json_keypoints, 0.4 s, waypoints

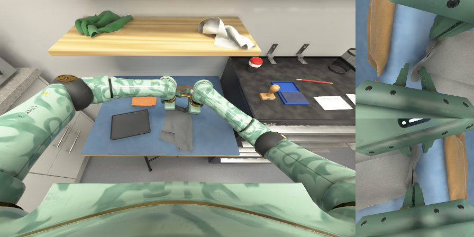R 523 -60 850, 30 19 -93, 95 0 31, 2. L 548 29 847, 32 -8 -94, -95 1 -32, 30. Base. Head 0 58. Camera 128 0 1381, 53 0 -85, 0 -100 0
{"right": {"points": [486.3, -83.2, 961.9, 512.2, -60.2, 846.4, 533.6, -60.1, 853.4]}, "left": {"points": [509.4, 37.9, 959.8, 524.5, 28.8, 838.5, 571.4, 28.4, 854.5]}, "base": [0.0, 0.0, 0.000], "head": [-0.001, 1.013]}

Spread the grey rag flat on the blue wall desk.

{"right": {"points": [486.3, -83.2, 961.8, 510.7, -60.2, 845.9, 535.0, -60.1, 853.8]}, "left": {"points": [522.9, 52.7, 966.4, 547.8, 38.1, 847.6, 590.7, 37.8, 865.8]}}
